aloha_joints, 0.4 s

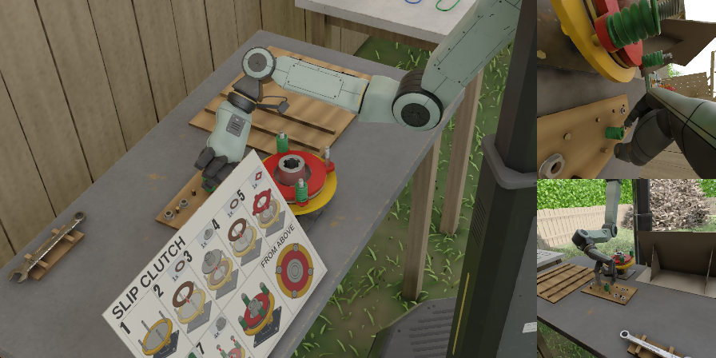R joints -64 22 79 46 -81 -119, 209 613 55, 9 59 -80, -99 15 0, 23, tips 19 27 149, 20 85 150, 8 52 89, -13 48 80. Torso joints 696. Base. Camera -979 540 1149, 72 -3 -69, -11 -99 -6
[-1.116, 0.377, 1.375, 0.811, -1.412, -2.083, 0.20, 0.019, 0.027, 0.149, 0.020, 0.085, 0.150, 0.008, 0.052, 0.089, -0.013, 0.048, 0.080, 0.696, 0.000, 0.000, 0.000]

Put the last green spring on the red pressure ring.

[-1.115, 0.372, 1.344, 0.816, -1.386, -2.110, 0.12, 0.019, 0.034, 0.149, 0.020, 0.080, 0.150, 0.008, 0.052, 0.090, -0.013, 0.048, 0.079, 0.696, 0.000, 0.000, 0.000]
